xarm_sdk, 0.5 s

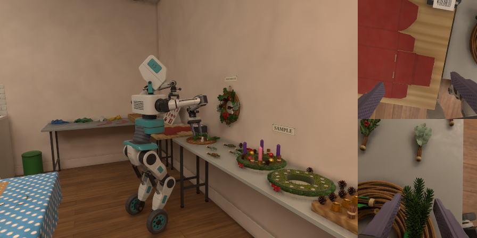R 391 -271 94, -12 -49 -86, -97 26 -1, 63. L 484 194 316, 0 0 -100, 0 -100 0, 128. Base. Camera -1055 -1729 535, 63 76 -14, 77 -64 -2
right.set_servo_cartesian([391.3, -270.8, 94.2, -179.6, -30.2, -105.2])
right.set_gripper_position(417)
left.set_servo_cartesian([483.9, 194.0, 316.3, -180.0, 0.0, 0.0])
left.set_gripper_position(850)
base.move(0.0, 0.0, 0.0)

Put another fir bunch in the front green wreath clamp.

right.set_servo_cartesian([389.8, -281.5, 78.0, -179.6, -29.9, -105.7])
right.set_gripper_position(392)
left.set_servo_cartesian([483.7, 194.1, 316.4, -180.0, 0.0, 0.0])
base.move(-0.1, 0.0, 0.0)
